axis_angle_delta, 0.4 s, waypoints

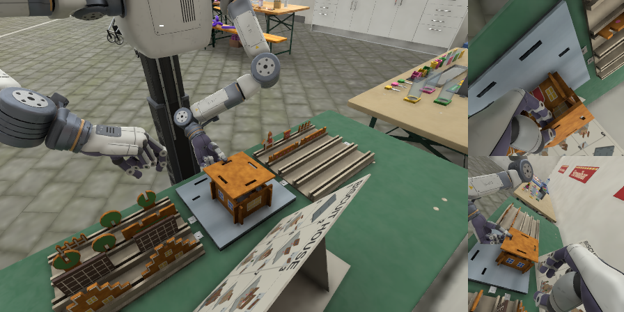R 478 -284 274, 6 21 -98, 26 94 22, 31, tips 15 24 124, 23 70 126, 6 70 125, -10 40 67, -22 39 60. L 407 -43 114, 98 0 19, -19 -1 98, 1, tips 15 -36 124, 23 -53 125, 7 -52 125, -10 -43 56, -22 -42 51. Base. Camera 914 -356 618, -64 44 -63, 59 81 -4

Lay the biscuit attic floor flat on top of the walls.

right position: 0.0 0.0 0.0; gripper: 3.1; thumb: 0.0 -0.1 0.0; index: 0.0 0.0 0.0; middle: 0.0 0.0 0.0; ring: 0.0 0.0 0.0; little: 0.0 0.0 0.0
left position: 0.1 -0.1 -1.6; rotation: 0.40 0.92 0.04 6.0; gripper: 0.0; thumb: 0.1 -2.6 -1.1; index: -0.2 1.0 -0.4; middle: -0.2 1.3 -0.8; ring: 0.0 0.1 0.1; little: 0.1 0.1 0.1
base: 0.0 0.0 0.0
